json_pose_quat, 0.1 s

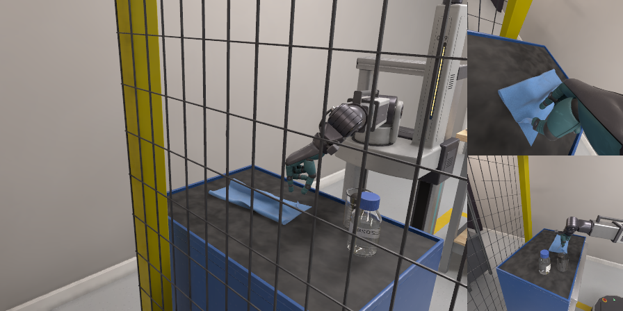R 662 115 69, -1 2 -100, 46 -89 -2, 3, tips 22 29 123, 21 65 123, 6 30 87, -8 26 68, -18 29 65. Camera 1462 731 519, -63 -70 -34, -75 67 1
{"arm": {"position": [0.662, 0.115, 0.069], "rotation": [0.010, -0.972, -0.235, 0.004], "gripper": 0.003, "thumb": [0.022, 0.029, 0.123], "index": [0.021, 0.065, 0.123], "middle": [0.006, 0.030, 0.087], "ring": [-0.008, 0.026, 0.068], "little": [-0.018, 0.029, 0.065]}}

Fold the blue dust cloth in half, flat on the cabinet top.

{"arm": {"position": [0.664, 0.117, 0.077], "rotation": [0.012, -0.953, -0.302, 0.007], "index": [0.021, 0.065, 0.124], "middle": [0.006, 0.029, 0.087], "ring": [-0.009, 0.026, 0.069], "little": [-0.017, 0.029, 0.064]}}
